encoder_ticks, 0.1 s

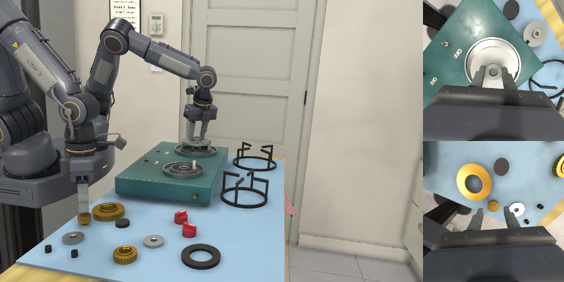R joints 22 12 4 124 -31 42 -27, 336 -324 926, 0 0 -100, 52 -85 0, 46. L joints -51 59 -70 85 24 75 119, 484 177 991, -16 17 -97, 73 68 0, 37. Torso joints 531. Base. Camera 763 -989 1274, -18 95 -24, 98 20 5
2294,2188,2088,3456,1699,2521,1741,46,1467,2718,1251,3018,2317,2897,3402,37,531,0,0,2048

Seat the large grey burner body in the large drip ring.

2294,2188,2088,3456,1699,2520,1740,46,1469,2722,1255,3022,2321,2888,3402,27,531,0,0,2048
